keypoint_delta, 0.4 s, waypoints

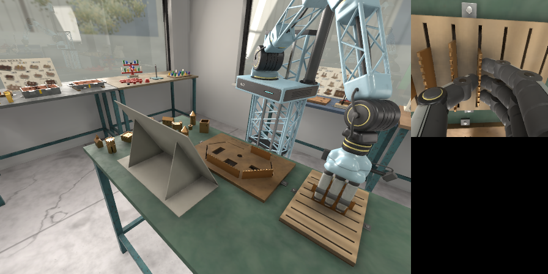R 409 434 425, -5 100 -5, -68 -7 -73, 0, tips 0 -13 176, 30 10 178, 0 10 179, -30 10 178. Base. Camera 483, 1 47 88, 100 -3 0

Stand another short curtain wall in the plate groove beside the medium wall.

R499479502499501501499501501t500513494i500493497m500493497r500494498 B500500500
